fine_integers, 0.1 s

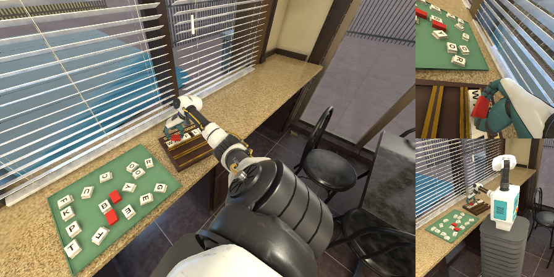R 519 -477 65, 0 0 -100, 83 56 0, 47, tips 15 15 124, 24 77 125, 7 77 125, -10 43 56, -22 42 51. Base. Head -56 46. Camera 37 -73 676, 39 -57 -72, -83 -56 0
51896,-47708,6492,14736,27743,23,4666,1482,1518,12445,2372,7689,12540,666,7677,12522,-991,4305,5594,-2168,4182,5127,0,0,0,-9776,8004

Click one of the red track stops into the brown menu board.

51695,-48402,6580,15224,27494,28,3169,1681,3684,12057,2264,6541,12361,645,6622,12258,-1003,4334,5571,-2104,4096,5203,-26,-13,-6,-9751,7997
